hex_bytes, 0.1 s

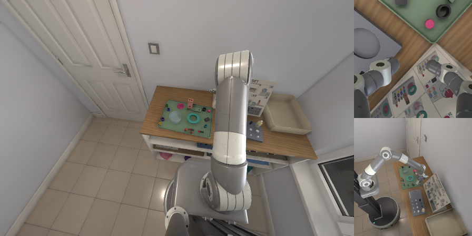R 348 700 627, -1 100 3, -37 -4 93, 41, tips 0 -33 176, 30 124 157, 0 31 178, -30 125 157. Base. Camera 1724, 0 83 56, 100 0 0

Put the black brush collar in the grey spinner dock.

8BC8AE88380480881CBB1800800800800800800800800800800800800800800800
